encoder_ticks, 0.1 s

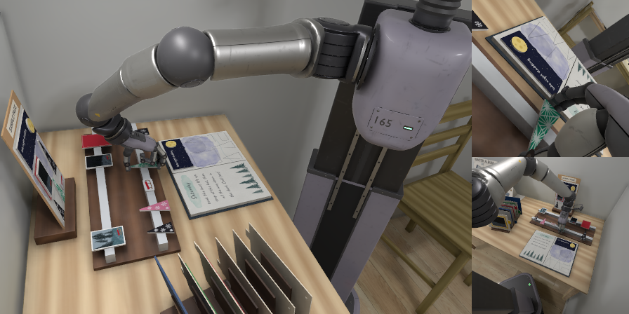R joints 97 39 -51 77 -140 74 -41, 162 -515 37, 0 -1 -100, -64 77 -1, 60, tips 13 2 104, 20 75 105, 5 74 105, -8 35 50. Torso joints 837. Base. Camera 764 -127 623, -77 -20 -61, -33 94 11
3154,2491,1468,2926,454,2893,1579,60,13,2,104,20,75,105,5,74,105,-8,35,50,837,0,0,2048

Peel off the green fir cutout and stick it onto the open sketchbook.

3156,2490,1466,2929,454,2892,1578,45,13,7,105,20,74,105,5,72,105,-8,35,50,837,0,0,2048
